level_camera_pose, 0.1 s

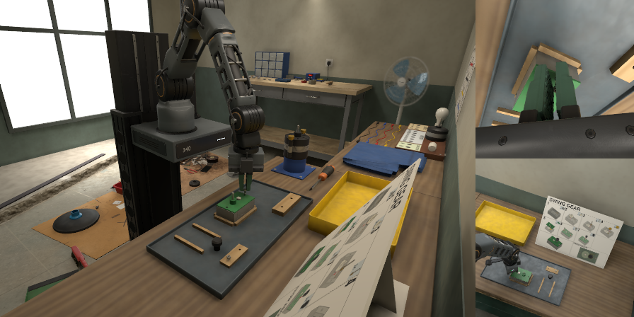R 28 359 703, 0 100 0, 100 0 4, 8. Base. Camera 432, 1 37 93, 100 -2 0
R507590426500600500600500504008 B500500500

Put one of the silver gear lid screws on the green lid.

R507591426500600500600500504000
